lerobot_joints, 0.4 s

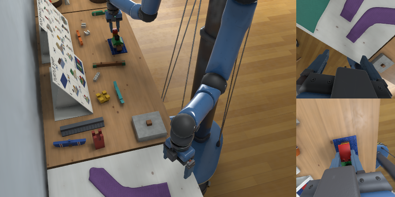R joints 90 8 79 0 -88 24, 78 -620 93, 0 0 -100, -91 41 0, 30. L joints 22 23 90 0 -112 -22, 527 394 262, 0 0 -100, 0 -100 0, 94. Torso joints 817. Base. Camera 1017 788 1258, -45 -52 -73, -77 64 2
{"right_j1.pos": 90.2, "right_j2.pos": 8.3, "right_j3.pos": 79.2, "right_j4.pos": -0.2, "right_j5.pos": -87.5, "right_j6.pos": 24.2, "right_grip.pos": 32, "left_j1.pos": 21.8, "left_j2.pos": 22.6, "left_j3.pos": 89.6, "left_j4.pos": 0.0, "left_j5.pos": -112.2, "left_j6.pos": -21.8, "left_grip.pos": 100, "t1.pos": 816.6, "forward.pos": 0.0, "left.pos": 0.0, "turn_left.pos": 0.0}

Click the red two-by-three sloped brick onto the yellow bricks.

{"right_j1.pos": 90.3, "right_j2.pos": 8.4, "right_j3.pos": 78.5, "right_j4.pos": -0.2, "right_j5.pos": -86.9, "right_j6.pos": 24.1, "right_grip.pos": 1, "left_j1.pos": 21.8, "left_j2.pos": 22.6, "left_j3.pos": 89.5, "left_j4.pos": 0.0, "left_j5.pos": -112.2, "left_j6.pos": -21.8, "left_grip.pos": 100, "t1.pos": 816.6, "forward.pos": 0.0, "left.pos": 0.1, "turn_left.pos": 0.0}
